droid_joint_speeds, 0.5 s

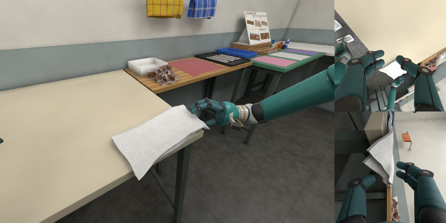R joints 34 59 -77 52 28 75 34, 443 -342 786, 53 85 0, -1 0 100, 24, tips 0 -20 144, 12 21 146, -12 20 146. L joints 116 56 -129 122 -118 19 80, 425 96 905, 27 -40 -88, 85 -33 41, 25, tips 0 22 146, 12 -21 147, -12 -20 147. Torso joints 486. Base. Head -34 34. Camera 181 -50 1061, 68 -47 -57, -57 -82 0

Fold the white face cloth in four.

[0.00, 0.03, 0.00, 0.05, 0.00, -0.02, -0.01, 0.89, 0.000, -0.001, 0.006, 0.000, -0.004, 0.003, 0.000, -0.003, 0.003, 0.00, 0.00, 0.00, 0.00, 0.00, 0.00, 0.00, 0.80, 0.000, 0.000, 0.000, 0.000, 0.000, 0.000, 0.000, 0.000, 0.000, 0.000, 0.000, 0.000, 0.000, 0.00, 0.00]
